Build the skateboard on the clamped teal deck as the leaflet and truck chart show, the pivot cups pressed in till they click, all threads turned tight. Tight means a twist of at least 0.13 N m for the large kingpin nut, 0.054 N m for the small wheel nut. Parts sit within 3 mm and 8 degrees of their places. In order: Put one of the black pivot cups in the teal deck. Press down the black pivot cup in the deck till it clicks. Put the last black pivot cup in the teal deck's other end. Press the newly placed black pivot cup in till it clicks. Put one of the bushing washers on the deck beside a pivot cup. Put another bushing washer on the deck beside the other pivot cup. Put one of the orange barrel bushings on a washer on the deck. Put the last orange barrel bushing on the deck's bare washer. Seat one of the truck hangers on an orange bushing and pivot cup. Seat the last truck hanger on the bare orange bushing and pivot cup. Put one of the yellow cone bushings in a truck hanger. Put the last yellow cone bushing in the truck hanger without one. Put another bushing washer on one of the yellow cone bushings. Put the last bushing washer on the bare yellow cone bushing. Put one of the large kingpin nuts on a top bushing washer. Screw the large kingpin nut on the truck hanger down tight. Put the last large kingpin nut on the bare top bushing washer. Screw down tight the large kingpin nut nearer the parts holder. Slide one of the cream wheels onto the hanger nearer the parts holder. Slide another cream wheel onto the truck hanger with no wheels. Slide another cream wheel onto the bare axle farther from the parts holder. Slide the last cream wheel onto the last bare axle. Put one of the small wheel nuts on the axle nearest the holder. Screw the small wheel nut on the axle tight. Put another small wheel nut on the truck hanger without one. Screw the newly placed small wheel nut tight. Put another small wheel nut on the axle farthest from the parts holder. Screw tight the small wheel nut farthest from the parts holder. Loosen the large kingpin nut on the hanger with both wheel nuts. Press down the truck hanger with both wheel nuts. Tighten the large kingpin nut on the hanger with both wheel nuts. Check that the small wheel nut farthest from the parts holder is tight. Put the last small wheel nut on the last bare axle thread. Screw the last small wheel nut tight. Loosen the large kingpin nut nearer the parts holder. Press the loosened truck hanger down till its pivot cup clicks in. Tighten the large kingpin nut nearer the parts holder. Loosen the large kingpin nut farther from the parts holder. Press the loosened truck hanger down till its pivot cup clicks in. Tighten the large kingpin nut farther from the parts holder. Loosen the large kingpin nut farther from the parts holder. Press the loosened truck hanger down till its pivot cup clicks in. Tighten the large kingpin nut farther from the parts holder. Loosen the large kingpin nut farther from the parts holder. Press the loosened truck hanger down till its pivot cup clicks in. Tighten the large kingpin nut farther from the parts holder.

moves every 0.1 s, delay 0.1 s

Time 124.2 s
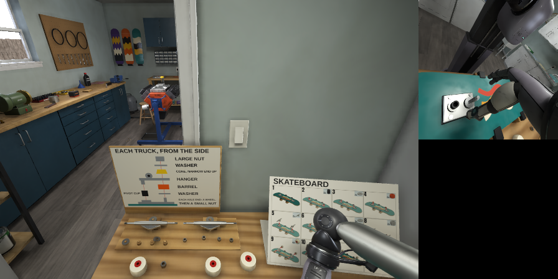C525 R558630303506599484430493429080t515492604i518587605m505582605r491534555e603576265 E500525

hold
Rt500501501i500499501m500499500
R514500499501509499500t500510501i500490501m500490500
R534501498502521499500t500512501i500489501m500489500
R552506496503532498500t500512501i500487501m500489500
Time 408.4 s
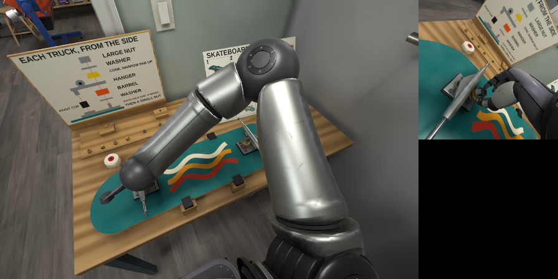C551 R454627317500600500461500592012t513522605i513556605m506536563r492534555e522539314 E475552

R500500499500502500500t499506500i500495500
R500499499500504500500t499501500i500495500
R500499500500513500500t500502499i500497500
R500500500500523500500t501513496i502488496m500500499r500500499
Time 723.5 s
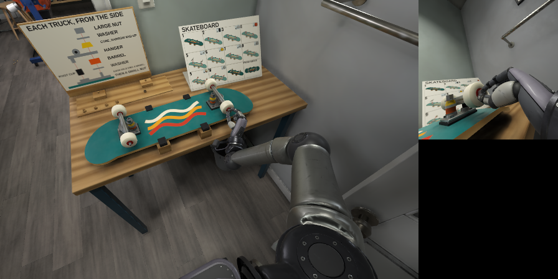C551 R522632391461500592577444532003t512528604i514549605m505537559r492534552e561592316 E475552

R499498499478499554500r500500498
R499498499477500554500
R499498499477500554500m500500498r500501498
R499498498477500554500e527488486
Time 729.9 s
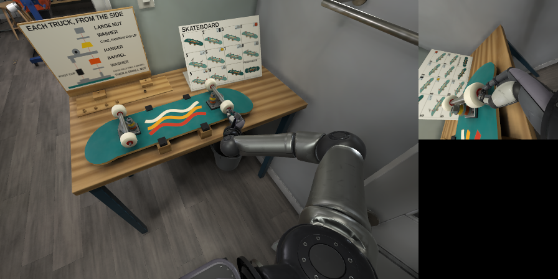C551 R522632391461499592576556533003t512528604i514549605m506538553r492536547e574585311 E475552

hold
Rt504511497r500501500
hold
R500498499500500499500
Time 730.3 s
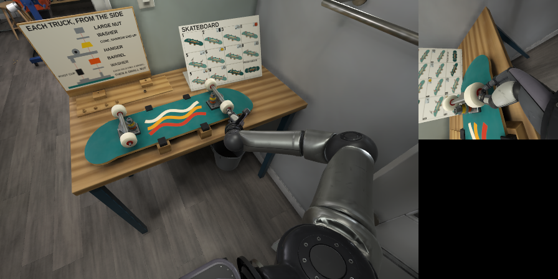C551 R522632391461499592564571528003t512528604i514549605m506538553r492536547e577583309 E475552

hold
hold
hold
R501498498501499498500t503509497i501491497
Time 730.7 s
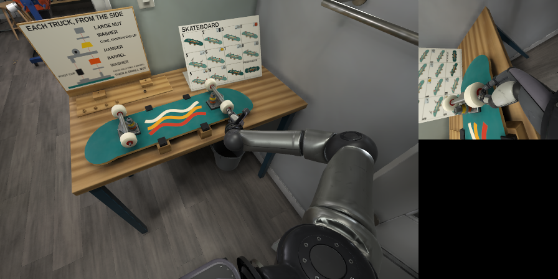C551 R522632391461500592564571527003t512529604i514549605m506538553r492536547e577583309 E475552

R501498498502500496500t501504499i500496499
R501498498503500492500t500499500i500501500
R501499498506500486500t500498500i500502500
R501499498512500471500t500497500i500503500
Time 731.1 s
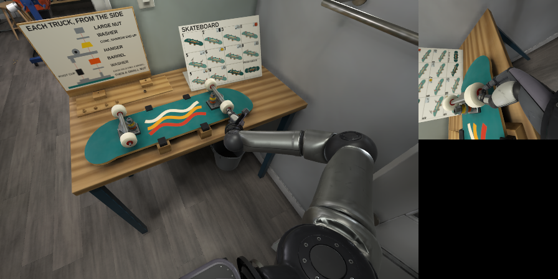C551 R522632391461500592567568529004t512528604i513550606m506538553r492536547e576583309 E475552

R500500498519500455500t501496500i500504500
R499500499524500443500t501493500i500506500m500499503r500499503e473517513
R499499499526501438500i500505500r500498505
R499498499527501437500t500497500m500498506r500498506
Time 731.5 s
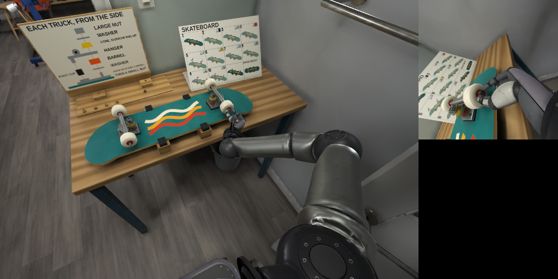C551 R522632391460500592588528538010t512523604i513554606m506537553r492536547e571586313 E475552

R499498498527501437500m500499506r500498505
R499498499527500438500m499500505r500499504
R498499499527500438500m499501504e482512504
R498499499527500438500m500500502
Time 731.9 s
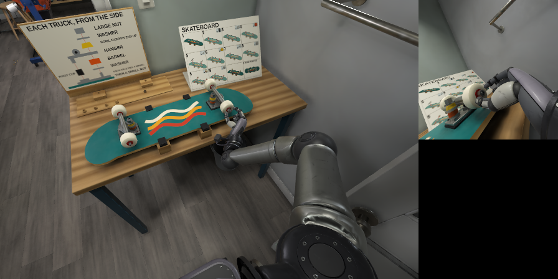C551 R523632391461500592580451534014t512520604i513558606m506536560r492534554e562591316 E475552

R499499498527500437500m500501501r500500501
R499499498526500437500
R499498499526501437500
R499498499526501438500m500500501
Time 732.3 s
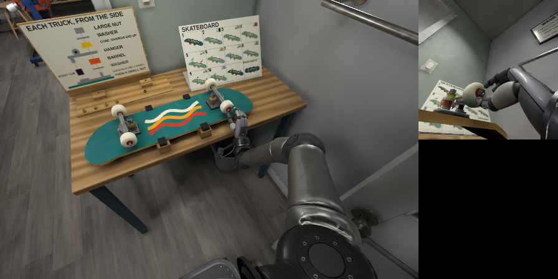C551 R522632391461500592525404510015t512520604i513558606m505537562r492534555e558593317 E475552

R500499499527500437500
R500499499527500437500e506476504
R500499499525500440500
R501499499518500458500
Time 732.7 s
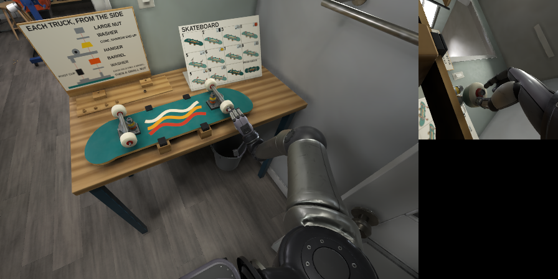C551 R522631391461499592455413480015t512520604i513558606m505537563r492534555e557588318 E475552

R501499499510500477500
hold
hold
hold
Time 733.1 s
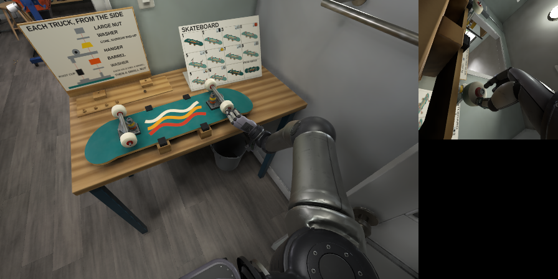C551 R522631391460499592427440468015t512520604i513558606m505537563r492534555e559582319 E475552

R499499499
R498499499t500505500i499494500
R497499499499500501500
R497499500t500505500i500494500
R498499500499500502500t500504500i501493500
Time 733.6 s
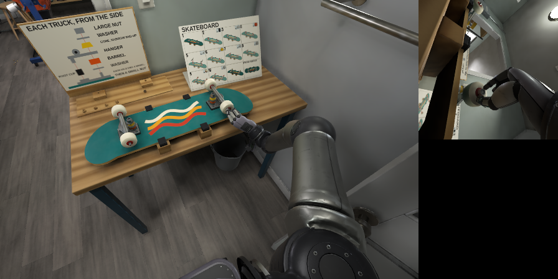C551 R522632391461499592427439468009t512524604i513553606m505537563r492534555e559582319 E475552

R499499499499500502500t500504500i501493500
R499499499499500502500t500504500i501493500
R500499499496500510500t500501500i500496499
R500499500491500523500t501505498i501493497m500500499r500500499
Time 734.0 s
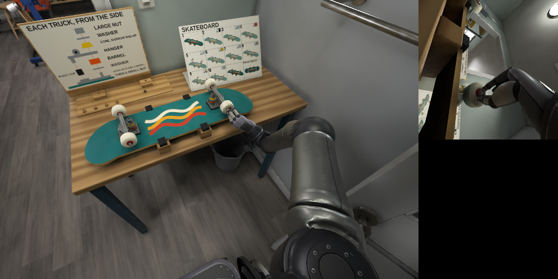C551 R521631391460500592429437469004t512526605i513549607m505537563r492534555e559582319 E475552

R500500500485500537500t501510497i502489495m500500497r500500498
R501500500481500546500t501513496i502488495
R501501500479500551500t502513496m500500497r500500497
R501500500478500553500m500500497
